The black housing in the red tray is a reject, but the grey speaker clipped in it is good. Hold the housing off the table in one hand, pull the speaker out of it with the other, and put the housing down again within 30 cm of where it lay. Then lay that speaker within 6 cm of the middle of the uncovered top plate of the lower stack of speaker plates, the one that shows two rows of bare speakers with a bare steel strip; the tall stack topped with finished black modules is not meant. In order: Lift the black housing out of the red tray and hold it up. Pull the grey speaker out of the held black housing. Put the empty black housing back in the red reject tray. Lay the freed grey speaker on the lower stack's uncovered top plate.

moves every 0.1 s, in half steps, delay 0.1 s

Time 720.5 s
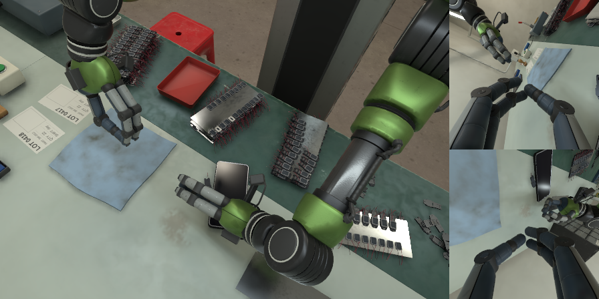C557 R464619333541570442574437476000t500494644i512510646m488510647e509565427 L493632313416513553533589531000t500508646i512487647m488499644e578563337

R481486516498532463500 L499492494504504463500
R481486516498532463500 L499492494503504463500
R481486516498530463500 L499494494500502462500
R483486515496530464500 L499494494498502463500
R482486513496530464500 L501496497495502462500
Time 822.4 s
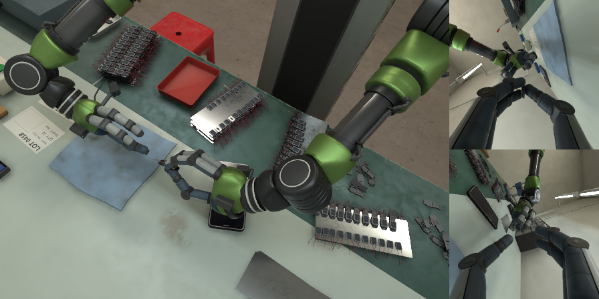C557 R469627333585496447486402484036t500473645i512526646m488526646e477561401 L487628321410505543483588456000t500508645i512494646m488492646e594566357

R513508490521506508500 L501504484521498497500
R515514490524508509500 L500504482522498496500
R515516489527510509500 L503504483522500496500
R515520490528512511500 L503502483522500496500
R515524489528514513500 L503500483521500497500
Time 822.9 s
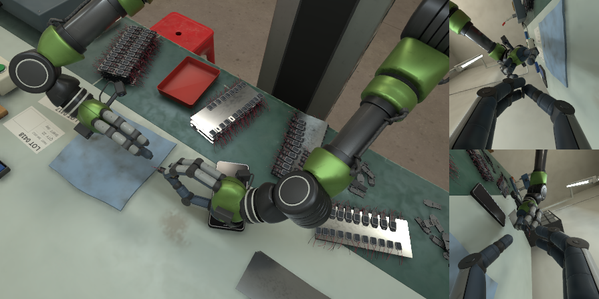C557 R472630331581511443490406469036t500473645i512526646m488526646e483563404 L488629318410501543486594469000t500508645i512494646m488492646e590566353

R515526489529516515500 L504500485519500498500
R513528490530516517500 L504500485517500499500
R511528490529518519500 L503500488515500499500
R509530491527520520500 L504500489513498498500
R507528492526524521500 L502498490511498499500
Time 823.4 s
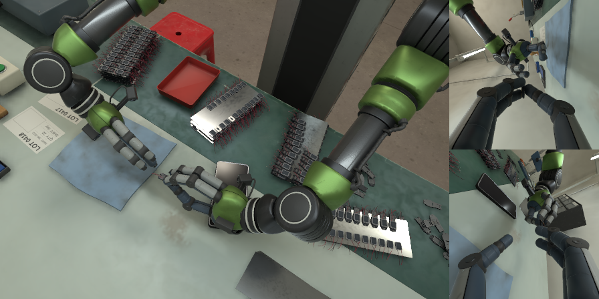C557 R474636329572531438496413451036t500473645i512526646m488526646e490565407 L488629315410496542487597480000t500508645i512494646m488492646e587566349

R506526493526524521500
R501524493523526525500 L501498497504500500500
R499522494521528525500
R497518495518530525500
R495514494516532525500
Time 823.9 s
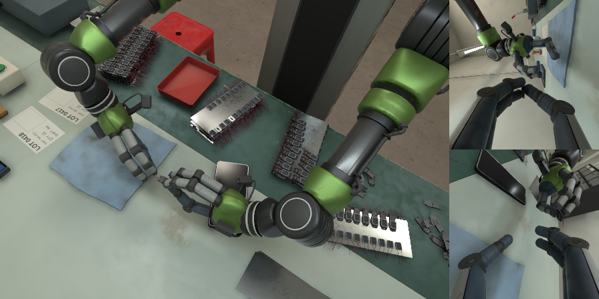C557 R473642327554552434500421438036t500473645i512526646m488526646e497566413 L488629314409495542487598484000t500508645i512494646m488492646e586566348

R493508494512532525500
R491504495508532525500
R490496494505532524500
R490492494502534523500
R491486495500534522500
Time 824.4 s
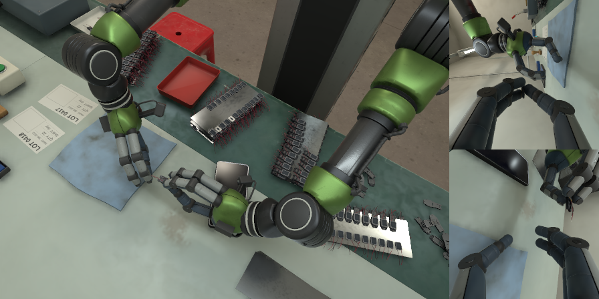C557 R471643325529563428498425434036t500473645i512526646m488526646e503566420 L488629314409495542487598484000t500508645i512494646m488492646e586566348

R491480495497534521500
R494476496494532520500
R495472494492532520500
R497468495488530517500
R497466495487530515500
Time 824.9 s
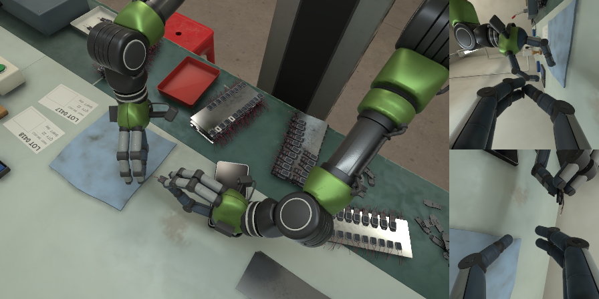C557 R469638324503563422494422437036t500473645i512526646m488526646e507565428 L488629314409495542487598484000t500508645i512494646m488492646e586566348

R500464496486528513500
R502464495485526511500
R506466495485524510500
R508466494484522508500 Lt500496498i500505497m500505498
R513468494484520508500
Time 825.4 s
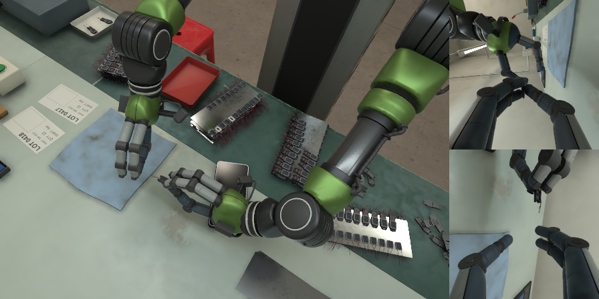C557 R469632322485555418490416446036t500473645i512526646m488526646e509564435 L488629314409495542487598484000t500508645i512494646m488492646e586566348

R513470494485518505500
R514474493486516504500
R517478494488514503500
R520484491488512503500
R520488491490510502500
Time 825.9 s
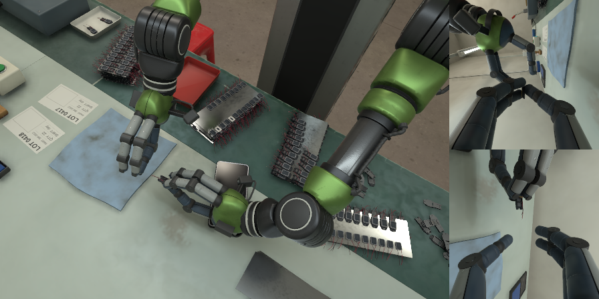C557 R471627321474547416487412455036t500473645i512526646m488526646e508563440 L488629314409495542487598484000t500508645i512494645m488492646e586566348

R514494493
hold
hold
hold
hold
R508502498
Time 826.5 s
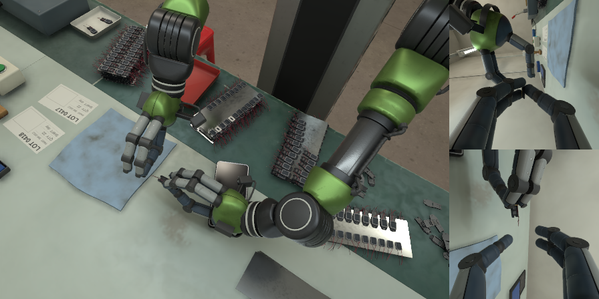C557 R473626320471544415486410458036t500473645i512526646m488526646e507563441 L488629314409495542487598484000t500508645i512494645m488492646e586566348

R514504493498502501500
R516502488
R515498484
R514496482
R514494482
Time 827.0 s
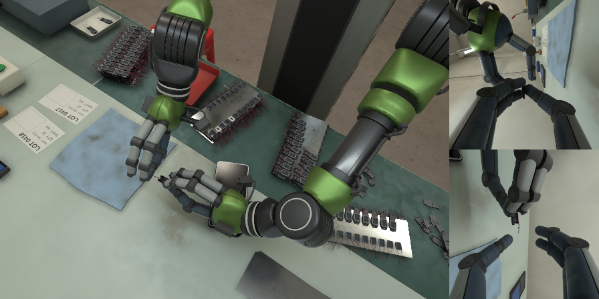C557 R475626317470543415486410459036t500473645i512526646m488526646e506564439 L488629314409495542487598484000t500508645i512494645m488492646e586566348

R514494482 Li500504499
R512494483
hold
hold
hold
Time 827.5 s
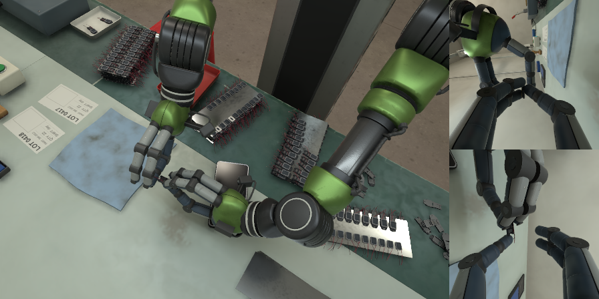C557 R477626314470543415486410459036t500473645i512526646m488526646e505564437 L488629314409495542487598484000t500508645i512494646m488492646e586566348

R502498499
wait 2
R502498499500490500500
R501496497500482500500
R502494495500476500500
R501494493500474500500
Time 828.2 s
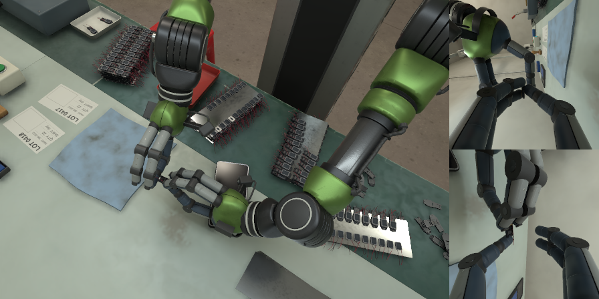C557 R477625314476544413489410458036t500473645i512526646m488526646e505564437 L488629314409495542487598484000t500508645i512494646m488492646e586566348

R502494495500480500500
R501492497
hold
R501492502
hold
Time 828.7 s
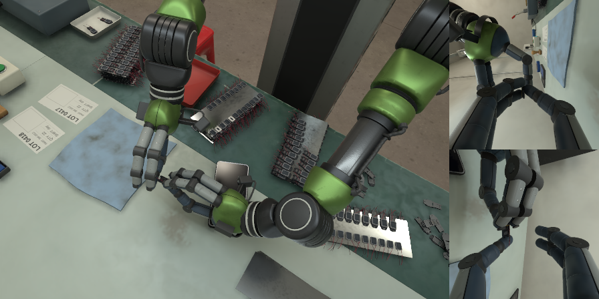C557 R478624313484544411493410457036t500473645i512526646m488526646e506564436 L488629314409495542487598484000t500508645i512494646m488492646e586566348

hold
hold
hold
L503498501496500491500
L501496502491500482500
L501494502486500471500
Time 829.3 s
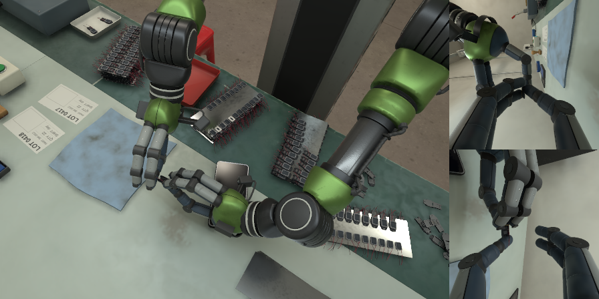C557 R478624313484544412493410457036t500473645i512526646m488526646e506564436 L488629314409497542489598483000t500508645i512494646m488492646e587566349

L501492502484500466500
L501492502483500464500
L501494502484500466500
L500494500486498471500
Rt500501500 L500496500490498478500
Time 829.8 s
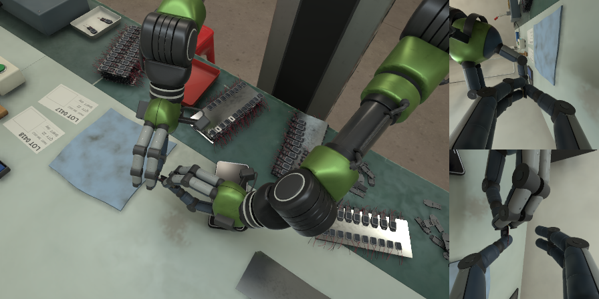C557 R478624313484544411493410457037t500472646i512526646m488526646e506564436 L488629314412522541511596473000t500508645i512494646m488492646e590566354

hold
hold
hold
Rt500502500
hold
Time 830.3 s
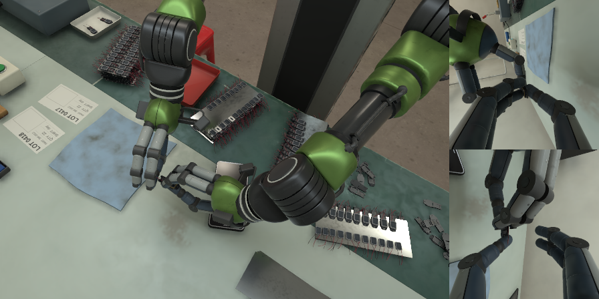C557 R478624313484544411493410457037t500472646i512526646m488526646e506564436 L488629314413530539518594470000t500509645i512494646m488492646e591566354

hold
L500498500496500491500
L501496502491500482500
R501496502 L499494503487502473500
Rt500501499 L499494503485500469500
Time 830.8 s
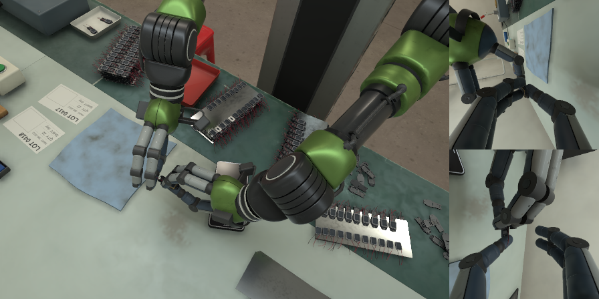C557 R478624313484544411493410457036t500473646i512526646m488526646e506564436 L488629314415535539523592468000t500509645i512494646m488492646e591566354

L499496503485500469500
R503496501t500502499 L499496503487500473500t500496499i500504499m500504499
L498496501491500480500t500497499i500503499m500503499
L501498502494500487500i500502499
L501498502497500493500t500495498
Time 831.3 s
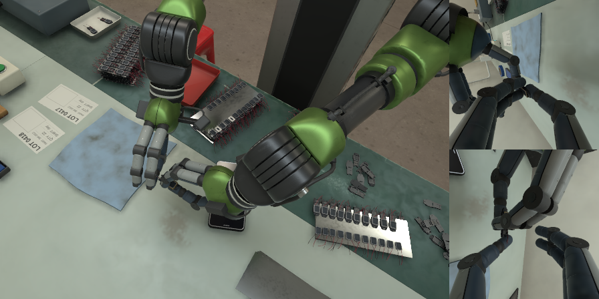C557 R478623313484544411493410457036t500472645i512526646m488526646e506564436 L488628314423553535539583461000t500510646i512494646m488493646e590566354

R501496502 Lt500494498i500503499
L501500502i500504498m500504498
hold
Lm500505498
hold
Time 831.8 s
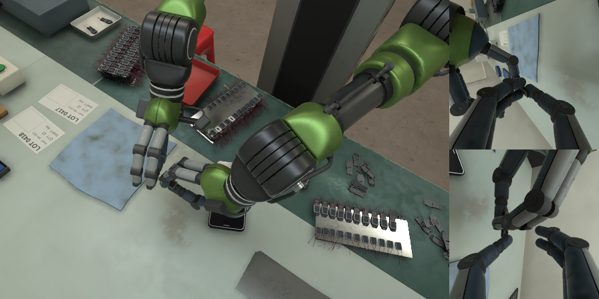C557 R478623313484544411493410457036t500472645i512526646m488526646e506564436 L488628314424555535541582460000t500509646i512494646m488492646e590566354

Rt500503500 Lt500493497i500505498m500506498
Lt500488494i500508496m500510496
Lt500486493i500510496m500511496
Lm500512495
Lt500490495
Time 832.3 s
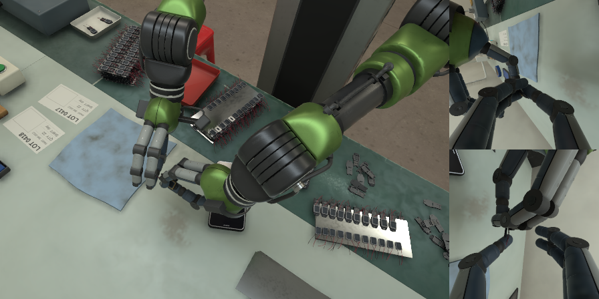C557 R478623313484544411493410457036t500473646i512526646m488526646e506564436 L488628314424555535541582460000t500506644i512498644m488492646e590566354

Lm500513495
hold
hold
R502496499
hold
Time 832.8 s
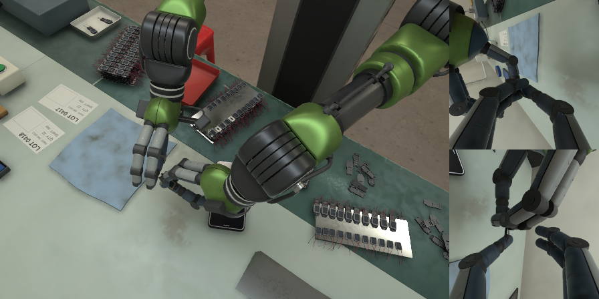C557 R478623313484544411493410457036t500473646i512526646m488526646e506564436 L488628314424555535541582460000t500506644i512499644m488492646e590566354

R502494499
hold
hold
R503496501
hold
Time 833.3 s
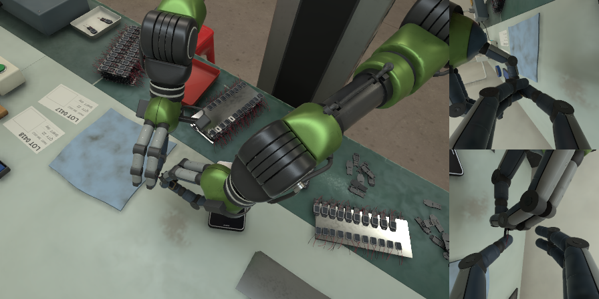C557 R478623313484544411493410457036t500473646i512526646m488526646e506564436 L488628314424555535541582460000t500506644i512499644m488492646e590566354

hold
hold
Lt500492496i500505498m500511495
Lt500493497i500503498m500510496
Lt500494498i500502499m500509497
Lt500495498m500508497
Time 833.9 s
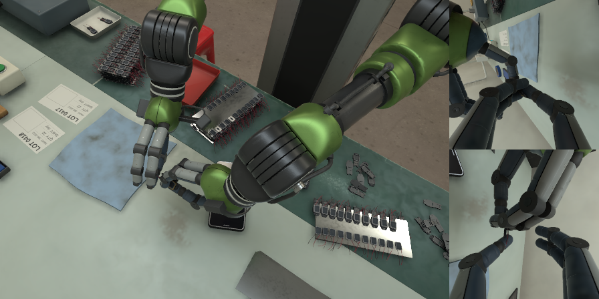C557 R478623313484544411493410457036t500473646i512526646m488526646e506564437 L488628314424555535541582460000t500506644i512499644m488492646e590566354

R500498500 Lt500495498i500501499m500507497
hold
Lt500496498
hold
Li500501500
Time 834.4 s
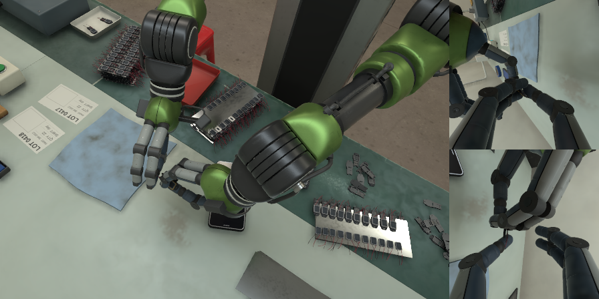C557 R478623313484544411493410457036t500473646i512526646m488526646e506564436 L488628314424555535541582460000t500507645i512498644m488492646e590566354

R501502502t500502499 Lm500506498
R501508502
R499512503
R498514501
R499518503 Lt500499499i500499500m500504498
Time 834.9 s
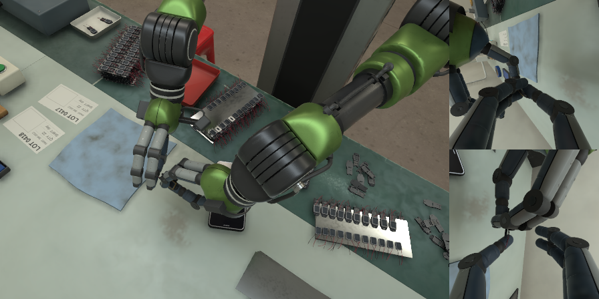C557 R478624313484544411493410457035t500474645i512526646m488526646e506564436 L488628314424555535541582460000t500507645i512497645m488492646e590566354

R499520503 Lt500500501i500498501m500503499
R497524504t500501500
R498524505t500500501 Lt500499500
R500522513t500499501 Lm500504499
R503518521 Lt500498498i500501499m500504498
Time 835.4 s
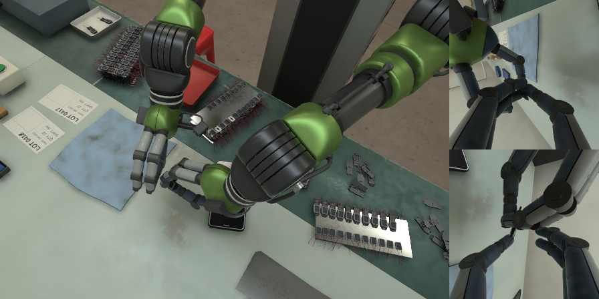C557 R477629313484544411493410457035t500474645i512526646m488526646e506565435 L488628314424555535541582460000t500507645i512496645m488492646e590566354

R504512527t500499500
R505508529 Lt500497499m500505498
Li500501500
R504502514
hold
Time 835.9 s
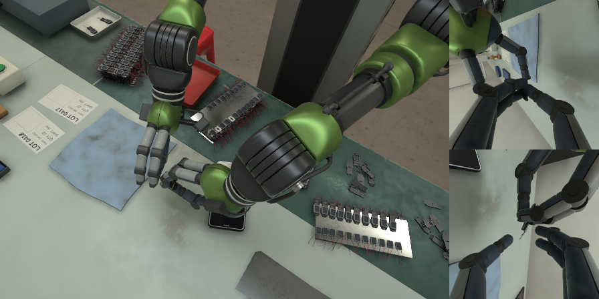C557 R478630318484544411493410457036t500473646i512526646m488526646e507564438 L488628314424555535541582460000t500507645i512497645m488493646e590566354

hold
hold
R493492512
R483486526
R468478544
R458472556
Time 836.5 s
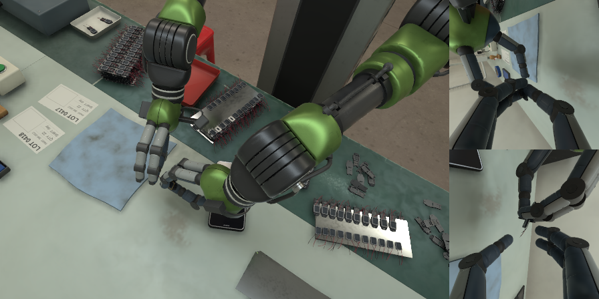C557 R476629320484544411493410457036t500473646i512526646m488526646e509563441 L488628314424555535541582460000t500507645i512497645m488493646e590566354

R451468565
R449466566
R456470561
R465474548
R477482531498502501500
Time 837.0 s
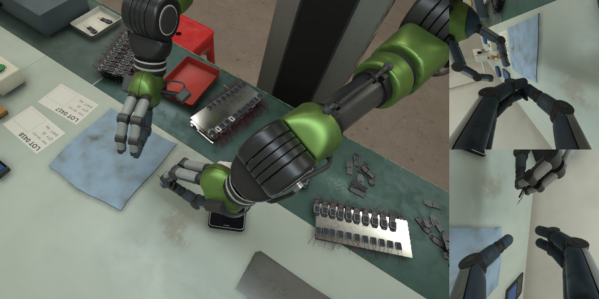C557 R467624331484544411493410457036t500473646i512526646m488526646e518561445 L488628314424555535541582460000t500507645i512497645m488493646e590566354

R485490516497504499500
R491496504498506496500
R493500499500508496500
R491500495499510494500
R488500494501512493500
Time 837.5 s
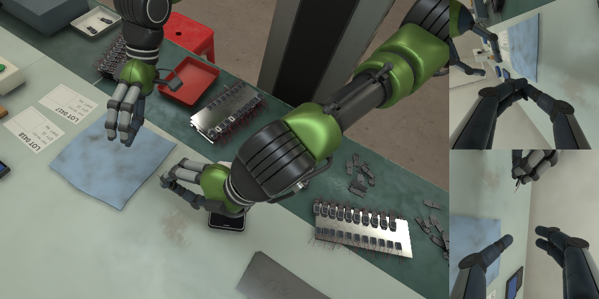C557 R464622334482543412490410458036t500473646i512526646m488526646e520561444 L488628314424555535541582460000t500507645i512497645m488493646e590566354

R485500492500516491500
R482500491499518489500
R480500490498520487500
R477498489498522486500
R477500489499526485500
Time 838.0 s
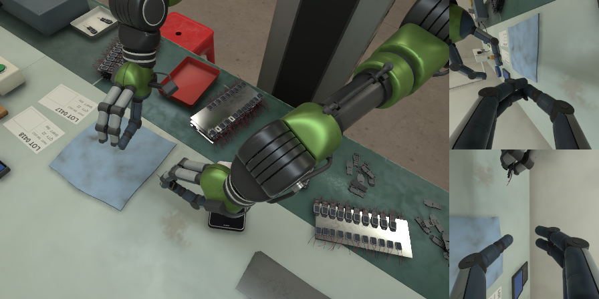C557 R460622332476545414479411460036t500473646i512526646m488526646e518562441 L488628314424555535541582460000t500507645i512497645m488493646e590566354

R475500490499528483500
R474502488500530482500
R472502489500532480500
R472502489501534479500
R472502489501534479500
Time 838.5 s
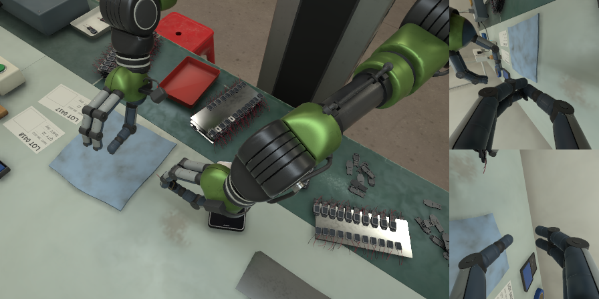C557 R454623330465548420461414466036t500473646i512526646m488526646e515563438 L488628314424555535541582460000t500507645i512497645m488493646e590566354

R471502490501536479500
R472504491500538478500
R472504491502538477500 L501500502
R474504492502540477500 L501502502499498498500
R474504492502540477500 L502504504498498496500
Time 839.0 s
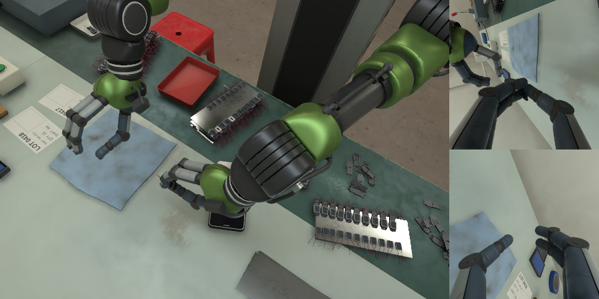C557 R448624328454555431441422477036t500473646i512526646m488526646e511565432 L488628314424555535541582460000t500507645i512497645m488493646e590566354

R475504494504542476500 L502506504497496495500
R478506495503542474500 L502508504497494495500
R479504497503544474500 L502512504497492493500
R480504496504544476500 L499514503494490492500
R483504497506544475500 L500516504493490490500
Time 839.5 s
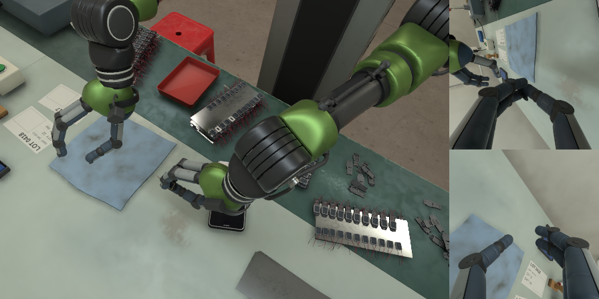C557 R443625327446565447425434495036t500473646i512526646m488526646e507566426 L488630314425558531545580460000t500507645i512497645m488493646e590566354

R488504497506544475500 L500518504493488490500
R490502498508544474500 L502518504491488491500
R492500497508544474500 L501520502490486489500
R496500500508544474500 L501518502489486490500
R497498499509542476500 L500518500487484491500
